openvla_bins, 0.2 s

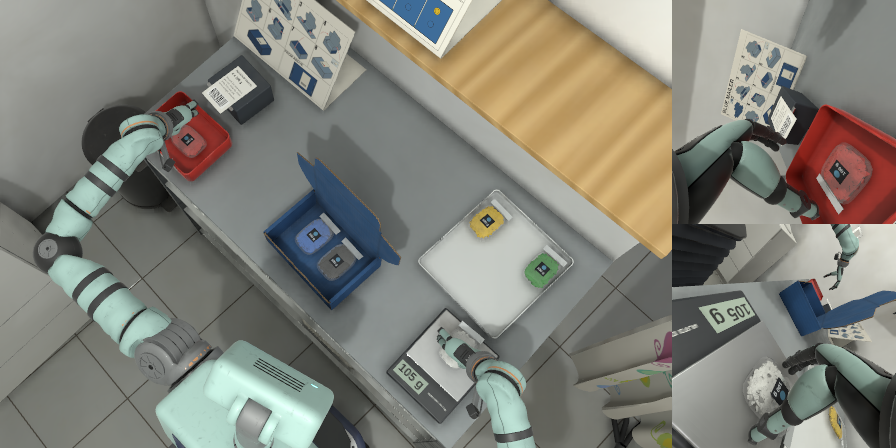R 263 274 1438, 18 14 97, -72 -65 22, 78, tips 13 -6 105, 18 85 105, 3 85 106. L -364 -235 1557, -23 3 97, -69 70 -18, 76, tips 13 5 104, 18 -83 105, 3 -84 105. Base. Camera 1511, -3 -32 -95

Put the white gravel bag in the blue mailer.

128 128 128 126 126 128 246 128 128 128 128 128 128 128 128 128 128 128 128 128 128 128 241 128 128 128 128 128 128 128 128 128 128 128 128
